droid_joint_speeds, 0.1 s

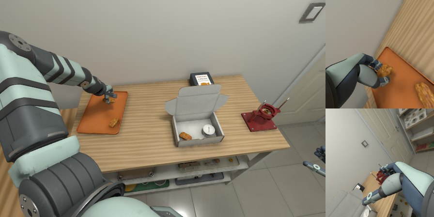R joints 138 97 20 133 -7 14 -13, 477 -231 285, 46 88 -9, 87 -47 -16, 81, tips 13 -10 103, 18 89 104, 3 90 105, -11 90 102. L joints 147 56 -21 98 13 9 -36, 418 561 102, -10 3 -99, -87 -49 7, 26, tips 13 -20 104, 18 -60 105, 3 -58 105, -11 -55 102. Torso joints 835. Base. Head 32 52. Camera 117 41 702, 52 33 -78, 54 -84 0

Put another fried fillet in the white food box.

[0.00, 0.00, 0.00, 0.00, 0.00, 0.00, 0.00, 0.00, 0.000, 0.000, 0.000, 0.000, 0.000, 0.000, 0.000, 0.000, 0.000, 0.000, 0.000, 0.000, 0.06, -0.26, 0.46, 0.76, 0.47, 0.43, 0.25, 0.85, 0.000, 0.000, 0.000, 0.000, 0.000, 0.000, 0.000, 0.000, 0.000, 0.000, 0.000, 0.000, 0.000, 0.000, 0.000, 0.00, 0.00, 0.00]
